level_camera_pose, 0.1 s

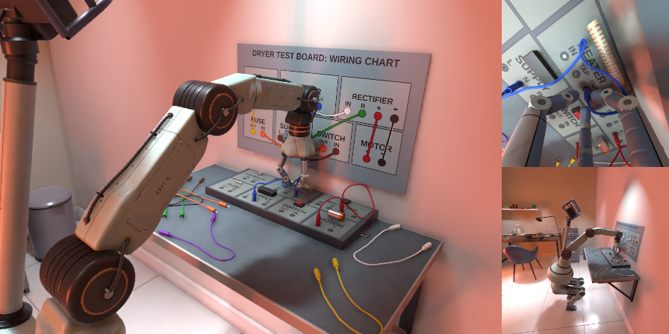R 139 433 988, 0 100 0, 98 0 -18, 22, tips 0 -19 147, 16 9 146, -17 10 147. Base. Camera 505, 0 36 93, 100 -1 0
R535608497500600500598500482022t500500500i500500500m500500500 B500500500

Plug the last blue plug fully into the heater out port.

R535608497500600500598500481021t500503500i498499500m502499500
